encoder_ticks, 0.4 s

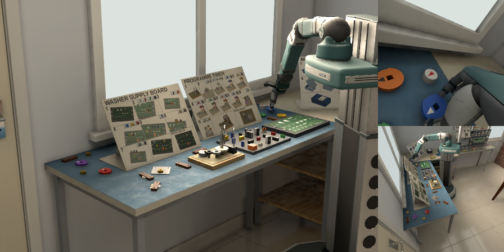R joints 95 89 56 -4 20, 20 -699 806, 20 -8 -98, -37 -93 0, 30, tips 15 15 124, 15 76 126, 6 44 70. Torso joints 826. Base. Camera 1145 1979 1625, -23 -92 -31, -97 24 -1
3134,3066,2681,2002,2279,30,15,15,124,15,76,126,6,44,70,826,0,0,2048

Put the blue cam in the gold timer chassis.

3123,2906,2959,1888,2277,16,15,25,123,16,66,124,6,44,65,826,0,0,2048
